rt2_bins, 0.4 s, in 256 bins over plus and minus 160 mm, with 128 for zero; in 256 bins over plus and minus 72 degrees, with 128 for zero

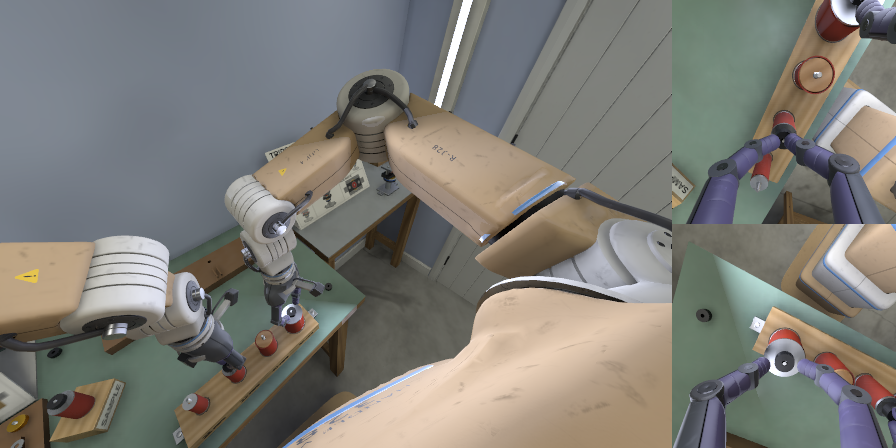R 341 -112 110, 0 -1 -100, -55 84 -1, 28, tips 0 -22 146, 0 22 147. L 319 41 111, 0 0 -100, -80 -59 0, 4, tips 0 9 146, 0 -12 147. Base. Camera 84 -51 611, 58 -44 -69, -60 -80 0

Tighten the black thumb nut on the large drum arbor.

0 128 128 128 128 128 128 221 128 132 128 128 123 128 128 128 128 128 128 128 255 128 133 129 128 123 130 128 128 128
